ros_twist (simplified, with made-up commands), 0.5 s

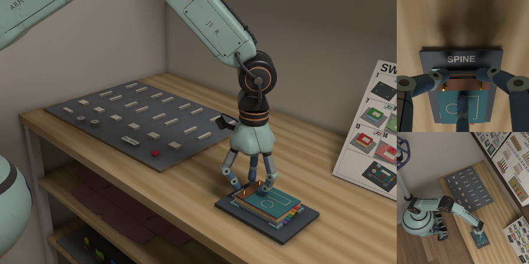R 406 -386 51, 2 -2 -100, 86 -50 2, 44, tips 0 -29 146, 26 14 146, -27 15 146. Base. Camera -264 -878 580, 64 62 -44, 70 -71 2

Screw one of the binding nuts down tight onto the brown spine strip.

twist: {linear: {x: -0.001, y: 0.010, z: 0.032}, angular: {x: 0.00, y: 0.00, z: 0.02}}
gripper: {position: 0.037}
thumb: {thumb_x: 0.000, thumb_y: 0.007, thumb_z: 0.002}
index: {index_x: -0.008, index_y: -0.004, index_z: 0.000}
middle: {middle_x: 0.009, middle_y: -0.004, middle_z: 0.000}
cmd_vel: {linear: {x: 0.000, y: 0.000}, angular: {z: 0.000}}
